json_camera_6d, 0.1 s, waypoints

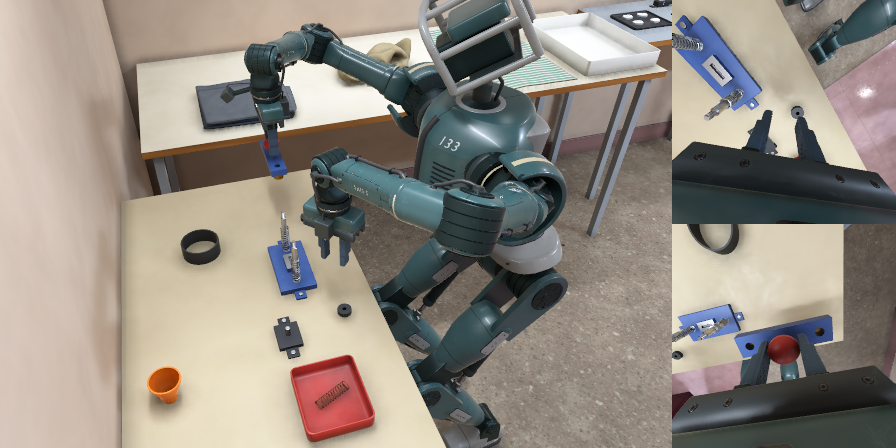R -148 -182 1326, 2 77 64, -28 -61 74, 38. L -3 62 1141, 2 77 63, 86 31 -41, 33. Base. Camera 1691, -1 -77 -63
{"right": {"position": [-0.148, -0.182, 1.326], "rotation": [-0.958, 0.197, -0.207, -0.285, -0.606, 0.743], "gripper": 0.038}, "left": {"position": [-0.003, 0.062, 1.141], "rotation": [0.516, -0.549, 0.657, 0.856, 0.315, -0.409], "gripper": 0.033}, "base": [0.000, 0.000, 0.000]}

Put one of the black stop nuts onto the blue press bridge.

{"right": {"position": [-0.132, -0.136, 1.269], "rotation": [-0.955, 0.203, -0.216, -0.296, -0.603, 0.741], "gripper": 0.025}, "left": {"position": [0.012, 0.097, 1.126], "rotation": [0.313, -0.607, 0.731, 0.950, 0.188, -0.251], "gripper": 0.038}, "base": [0.001, 0.000, 0.000]}
